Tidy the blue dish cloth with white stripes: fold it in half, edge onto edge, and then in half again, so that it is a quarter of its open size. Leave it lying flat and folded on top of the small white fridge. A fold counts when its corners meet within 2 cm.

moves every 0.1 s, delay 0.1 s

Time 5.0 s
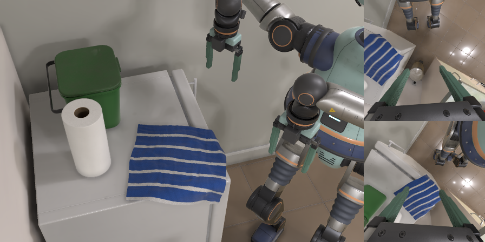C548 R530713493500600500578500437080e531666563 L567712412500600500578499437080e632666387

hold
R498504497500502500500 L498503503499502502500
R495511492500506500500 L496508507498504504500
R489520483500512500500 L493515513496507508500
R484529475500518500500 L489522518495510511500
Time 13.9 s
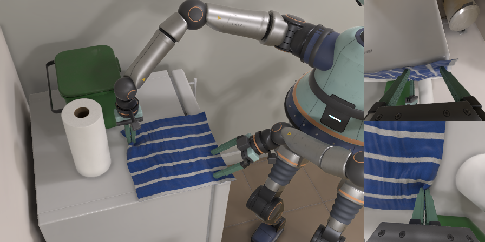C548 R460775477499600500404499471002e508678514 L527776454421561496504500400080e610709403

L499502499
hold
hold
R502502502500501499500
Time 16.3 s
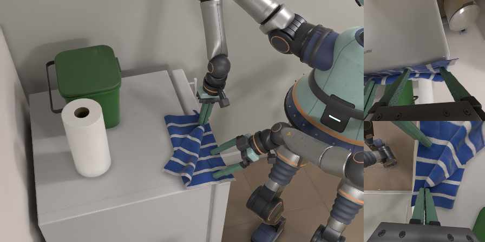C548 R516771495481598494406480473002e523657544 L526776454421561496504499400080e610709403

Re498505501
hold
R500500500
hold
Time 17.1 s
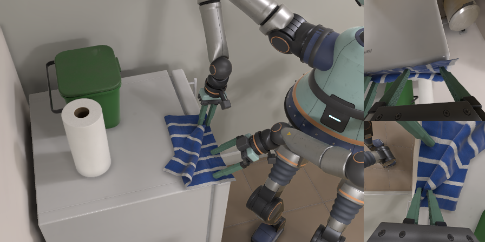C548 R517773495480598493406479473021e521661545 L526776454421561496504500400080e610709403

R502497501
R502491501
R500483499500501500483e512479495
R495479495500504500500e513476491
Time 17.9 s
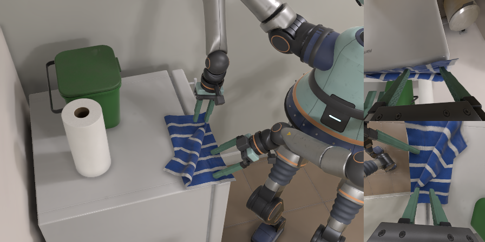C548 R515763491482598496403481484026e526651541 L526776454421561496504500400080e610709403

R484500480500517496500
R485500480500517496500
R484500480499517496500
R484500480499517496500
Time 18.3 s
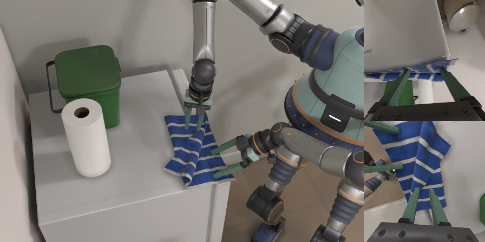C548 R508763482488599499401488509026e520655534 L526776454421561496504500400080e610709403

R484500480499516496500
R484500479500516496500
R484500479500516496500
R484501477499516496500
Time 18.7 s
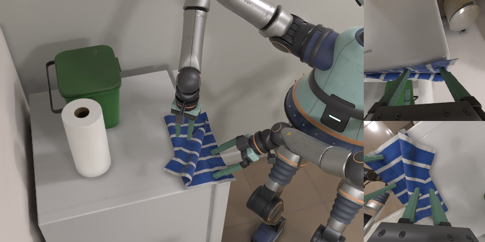C548 R502763473494600500406495534026e517658527 L526776454421561496504500400080e610709403

R483504473499515497500
R482511467500509498500
R484517464
R490520474
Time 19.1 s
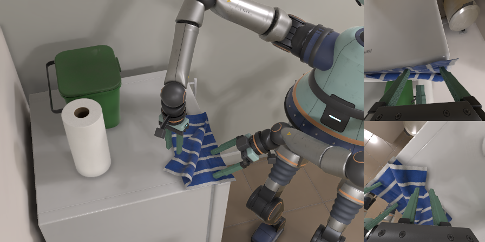C548 R494766459500600501415500552026e514663515 L526776454421561496504500400080e610709403

R496519489499500501500
R498511498 L500502500
hold
R500500500
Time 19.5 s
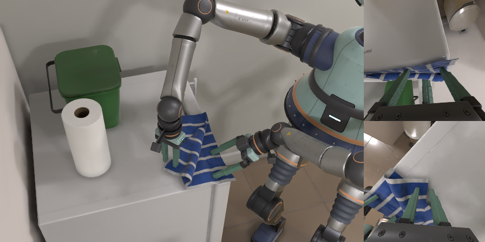C548 R492772453499600500415500552026e512668506 L526776454421561496504499400080e610709403

hold
R500501500
R500506500
R500511500
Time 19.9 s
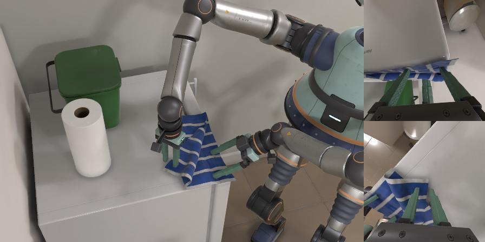C548 R492772453499600500415500552026e512668506 L526776454421561496504500400080e610709403

R499510500
R499507500
R500505501
R500505501
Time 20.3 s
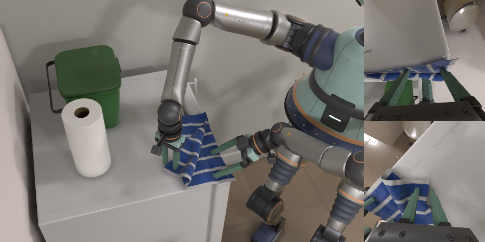C548 R492775453499600500415500552026e512670505 L526776454421561496504500400080e610709403

R500504501
R500504501501500500494
hold
R501503500500500500488
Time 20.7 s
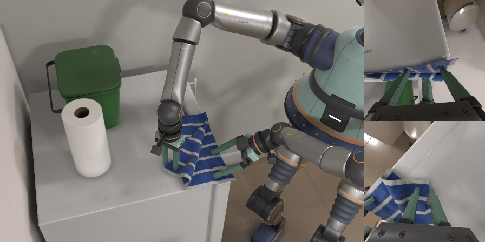C548 R492775453500600500415500552021e511670505 L526776454421561496504500400080e610709403

R501503500
R502503500501500500493
R503503500
R502504500
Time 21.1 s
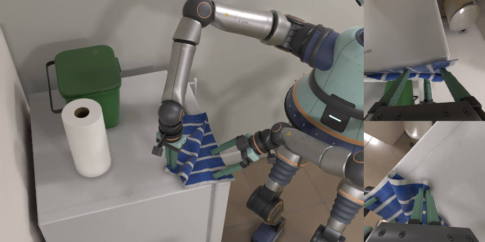C548 R493775453500600500415500552004e512670504 L526776454421561496504500400080e610709403

R502504500500501501495
R503503499
hold
R502503500
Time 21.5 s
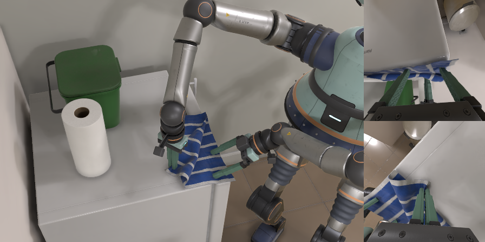C548 R494775452499600500415499553002e512669504 L526776454421561496504500400080e610709403

hold
hold
hold
R501501501501499499500
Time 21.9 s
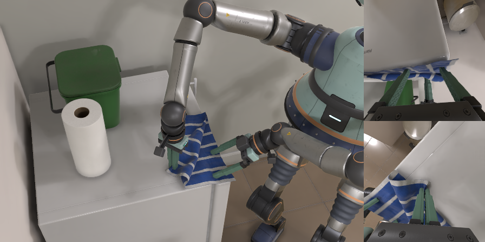C548 R494775452499600500415499553002e512669503 L526776454421561496504500400080e610709403

R501497500501498498500
R504491500501496500500e500498506
R508485499500493503500e501493510
R513476498500490505500e504486511
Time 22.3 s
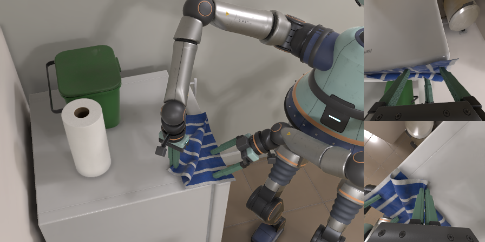C548 R496773452499600501413499549002e512669505 L526776454421561496504499400080e610709403

R517470497501487506500e505484512
R519466497501485507500e506484513
R519467497501485507500e506487513
R521472496501485507500e505490509
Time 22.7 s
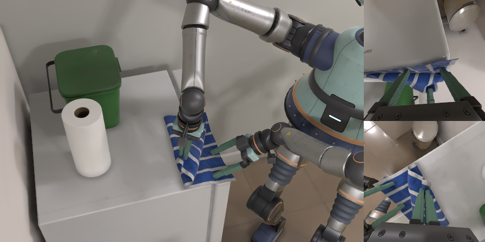C548 R503759451489599500405489531002e514662510 L526776454421561496504500400080e610709403

R522479496501485507500e503494505
R525489495501485507500e501497499
R528498495501485506500e500502492
R528505494501485506500e501500486
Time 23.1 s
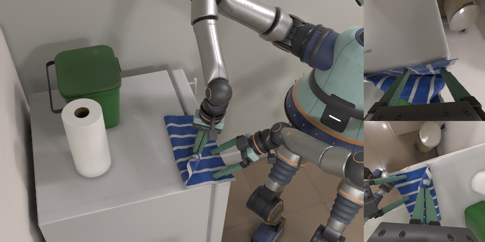C548 R514752449478598498403478508002e516659513 L526776454421561496504500400080e610709403

R527509494501485506500e501502483
R521509496501489505500e498507486
R515508498500493503500e498506489
R508504498500496501500e500502493
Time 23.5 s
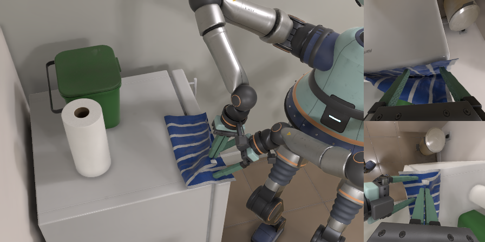C548 R524755447470595495405470490002e516661506 L526776454421561496504500400080e610709403

R502501499
hold
hold
R500500500
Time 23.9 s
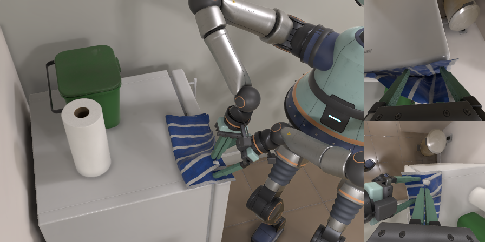C548 R525756447470595494406469487002e516661504 L526776454421561496504499400080e610709403

hold
hold
L505495500
L512489500
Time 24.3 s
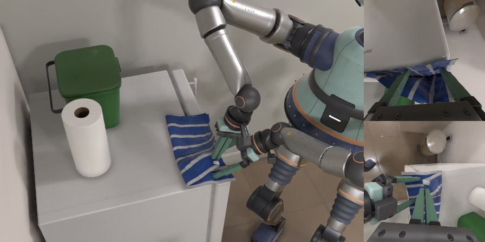C548 R525756447470595494406469487002e516661504 L527776454421561496504500400080e610709403

L525487497
R501501500 L538490495e514490479
R505505500501498499500 L543490485500500498500e519485474
R510511500501495497500 L542490474500500496500e526482469
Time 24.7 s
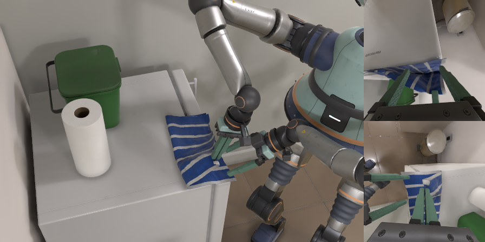C548 R526756447470595494406470487002e516661504 L540770453421562497504500400080e614706397

R514517500501493497500 L539491466501500495500e533481467
R517522500502492497500 L538491461500500495500e537476468
R515525499501493499500 L536491462500500494500e539474472
R510525498500495501500e497517483 L533491465500500494500e541475476
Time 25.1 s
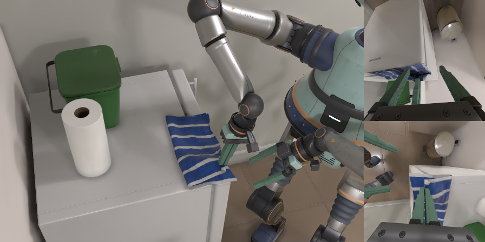C548 R531763447474596494406474478002e515664500 L555767440425566497504500400080e628697383

R507521499500497501500e495520489 L525493473500500496500e533480484
R504516499500498500520e495517494 L517495481500500497500
Re497507499 L508498491
R500500500500500500540
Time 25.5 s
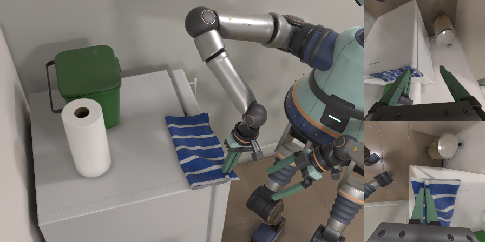C548 R534773446474596493408473472008e514672494 L567763427430571497504500400080e642688376

R501498501
R502498501 L500500500
R502492501
R500483500500500500540
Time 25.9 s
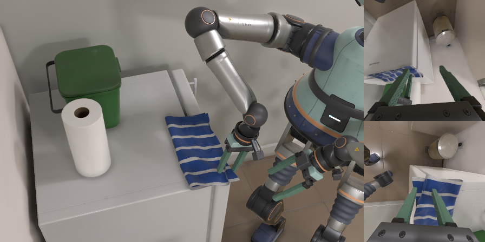C548 R535772447474596493408473473043e513672494 L567763427430571497504500400080e643688376

R498479501499504499536
R496481504499509499500
R493488505499513498500
R492496506499515497500
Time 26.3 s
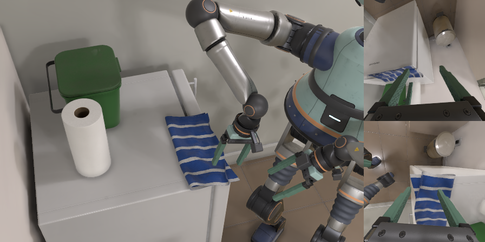C548 R534764448474596494405474481075e514667499 L567763427430571497504500400080e643688376

R492500506499516497500e496505511
R492501506499517497500e496506510
R492501506499517497500e496505510
R492501507499517497500
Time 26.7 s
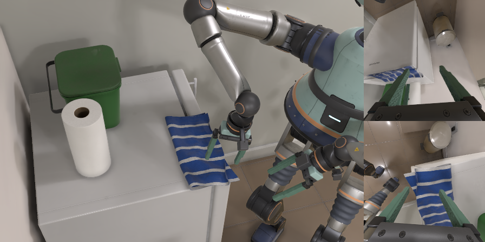C548 R531763450478597498403478503080e512668504 L567763427430571497504500400080e643688376

R493501507499517497500
R493500506498516498500
R492500506498516498500
R492501506499516497500
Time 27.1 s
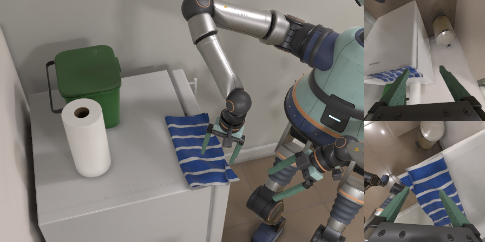C548 R527764453482598501407483531080e511670509 L567763427430571497504500400080e643688376

R493501506499517497500e500499508
R493500506499517497500e502495506
R492500506499517497500e501496508
R492500506498516497500e500500510
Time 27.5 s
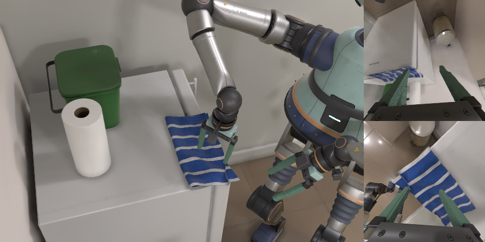C548 R524764456487599503417488554080e511669513 L567763427430571497504500400080e643688376

R493501506498516497500e499503511
R493501506499517497500e500500508
R493500506499517498500e502495506
R492500505499517498500e501497509
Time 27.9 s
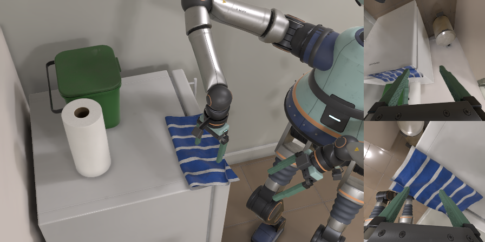C548 R520764459492600503433493574080e511669517 L567763427430571497504500400080e643688375

R492501505499516497500e500501509
R492501506499516497500e499504512
R493500506498517497500e500503513
R492501506498516497500e500505513
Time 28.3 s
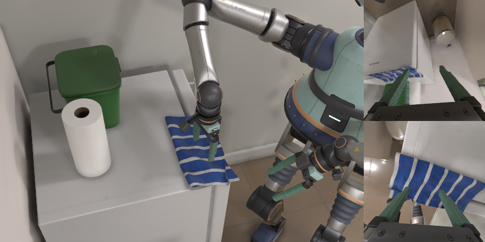C548 R517764461497600502453497588080e511669521 L567763427430571497504500400080e643688376

R488504508499514498500e499508514
R484509512500511498500
R484511513500506499500
R486510511
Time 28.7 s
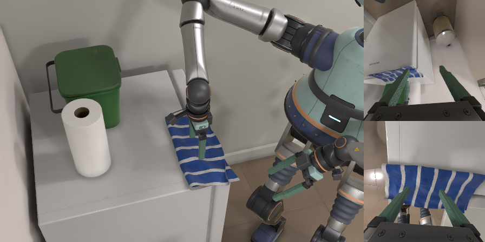C548 R512766465501600500470500595080e511673528 L567763427430571497504500400080e643688376

R492505506
hold
hold
hold
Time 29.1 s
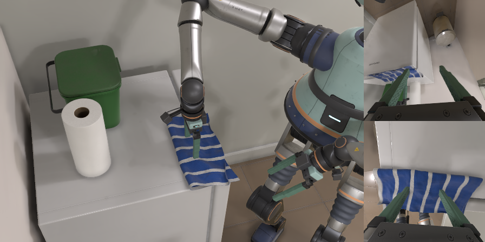C548 R508769468501600500472500596080e510675530 L567763427430571497504500400080e643688376

hold
R500501499
R500508500
R500515500
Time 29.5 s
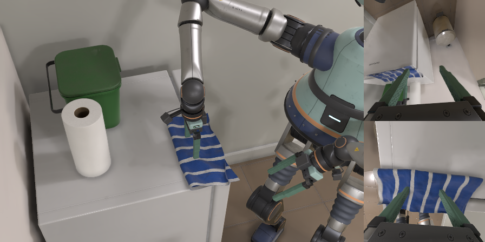C548 R508769467501600500471500596080e510675530 L567763427430571497504500400080e643688376

R501516501
R500513500
R500509500
R500504500
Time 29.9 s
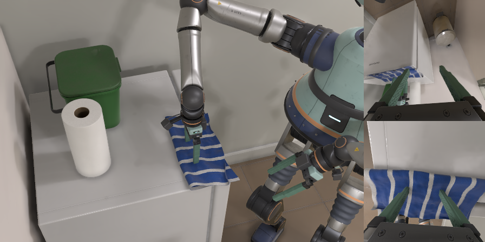C548 R508776468501600500471500596080e509676527 L567763427430571497504500400080e643688376

R500503500
R499503500
R494503500
R487503500
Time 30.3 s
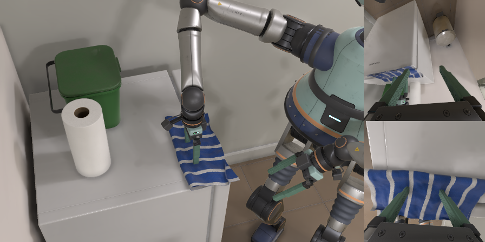C548 R508776467500600501471500596080e509676527 L567763427430571497504500400080e643688376

R481503501
R477503501
R474503501
R473503501
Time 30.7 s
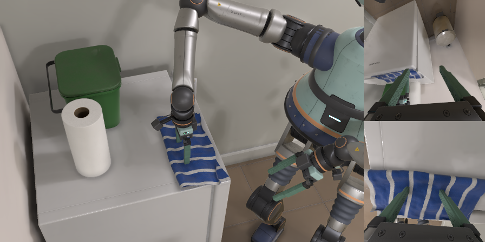C548 R501776467501600500472500596080e509677527 L567763427430571497504500400080e643688376

R474503501
R476503501
R479503501
R483503501
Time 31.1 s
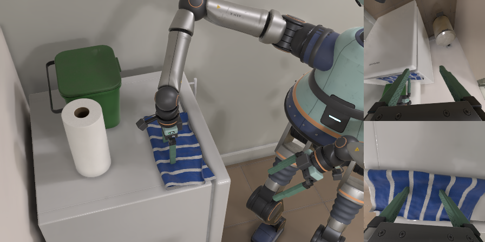C548 R489775467501600500472500596080e509678525 L567763427430571497504500400080e643688376

R490503501
hold
hold
hold
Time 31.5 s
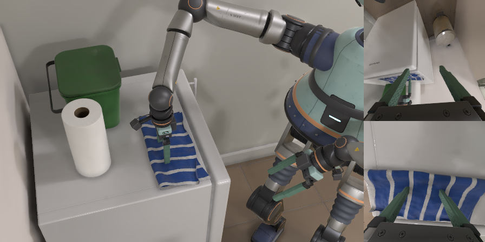C548 R486775467501600500472500596080e508679524 L567763427430571497504500400080e643688376

R500495500e501495500 L496501503
R502487499500498501490e503487501 L492501506500500501500
R507482494499491501460e504485501 L490501508
R512482490499482500460e503490499 L489501509500500502500
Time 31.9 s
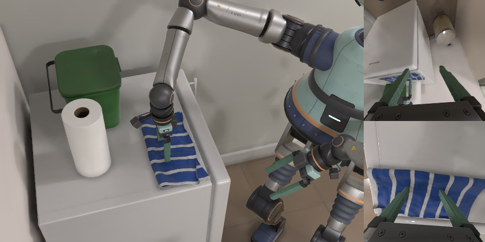C548 R487772467500600500469500595074e509677524 L565764429429571497504500400080e641689376

R514488487500475500460e501495496 L485502512
R515495486500471500467 L481502514500500502500
R516498485500469500500e501494486 L479502517500500502500
R517499485500468500500e502492483 L479502518500500503500
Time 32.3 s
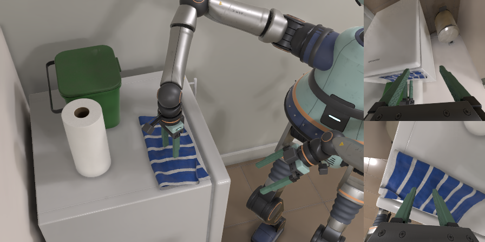C548 R493768461500600500435500576038e510673523 L558764434428569497504500400080e634692380

R516498484500469500500 L477503518500500503500
R516498484500469500500 L475503519500500503500
R516499485500469499500 L477503519500500503500e479507517
R516498485500469499500 L478502518e481507517
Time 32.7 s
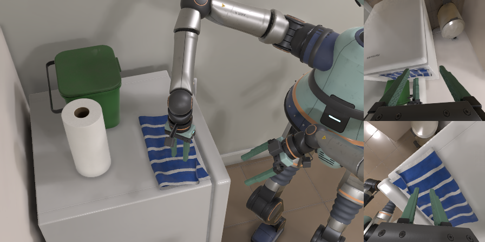C548 R500767454500600500407500537028e510671516 L547766442425566497504500400080e624697386

R516498485499469500500 L479502517500500502500e484507515
R516499485499469500500 L481502515500500502500e485507516
R515500485500472500500 L485501513500500502500
R515502486500476500500 L489501510500500502500
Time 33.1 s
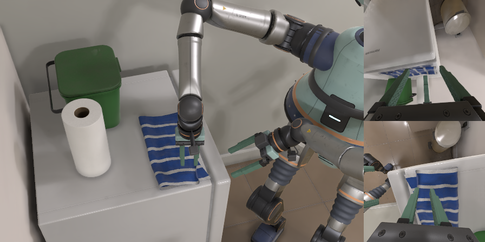C548 R507766448500600500400500491028e510671511 L538766449423564497504500400080e617700393

R513505488500484500500 L491501507
R510507491499493500500 L492501506
R505506495500498500500
hold
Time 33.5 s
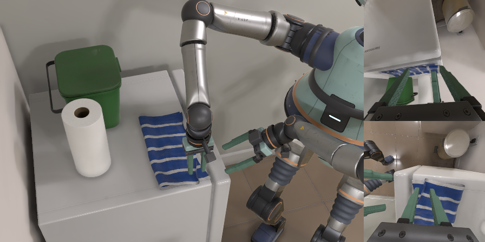C548 R512768443500600500404500472028e511671504 L535767453422563497504500400080e613702397

hold
R500500500
R500501500499500499496
R500506500
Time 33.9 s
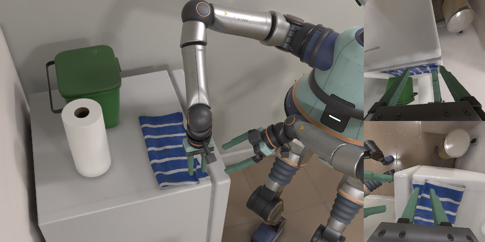C548 R512769443500600500404500472028e511672504 L535767453422563497504500400080e613702397

R501511499500500500500
R501513499
R500512499500500500490
R500508500
